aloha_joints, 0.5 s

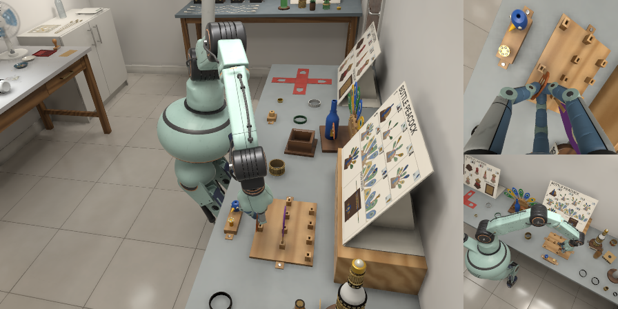R joints 64 51 75 15 65 -73, 251 -487 883, 1 27 -96, 100 0 1, 0, tips 0 -9 147, 5 5 146, -6 5 146. Torso joints 286. Base. Camera 400 -1211 1650, -23 77 -59, 97 23 -8
[1.117, 0.897, 1.315, 0.260, 1.131, -1.265, 0.00, 0.000, -0.009, 0.147, 0.005, 0.005, 0.146, -0.006, 0.005, 0.146, 0.286, 0.000, 0.000, 0.000]

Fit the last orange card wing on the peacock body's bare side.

[1.089, 0.729, 1.473, 0.258, 1.106, -1.444, 0.06, 0.000, 0.009, 0.137, -0.013, -0.008, 0.133, 0.012, -0.007, 0.133, 0.286, 0.000, 0.000, 0.000]
